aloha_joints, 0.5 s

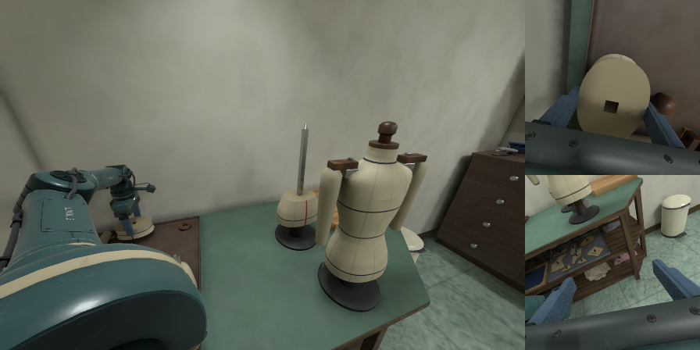R joints -23 21 45 126 -85 87 -52, 320 -315 808, 57 71 -42, 75 -66 -9, 110. L joints 33 97 -68 37 -58 75 -92, 163 809 785, 0 0 -100, -48 -88 0, 85. Torso joints 264. Base. Head 44 23. Camera 96 64 1228, 67 64 -39, 69 -72 0
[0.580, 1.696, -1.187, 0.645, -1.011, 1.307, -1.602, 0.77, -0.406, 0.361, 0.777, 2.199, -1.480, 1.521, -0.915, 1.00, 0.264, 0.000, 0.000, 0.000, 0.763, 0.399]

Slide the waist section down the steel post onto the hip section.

[0.546, 1.760, -1.254, 0.742, -0.920, 1.250, -1.228, 0.68, -0.406, 0.361, 0.777, 2.198, -1.479, 1.522, -0.915, 1.00, 0.264, 0.000, 0.000, 0.000, 0.763, 0.399]
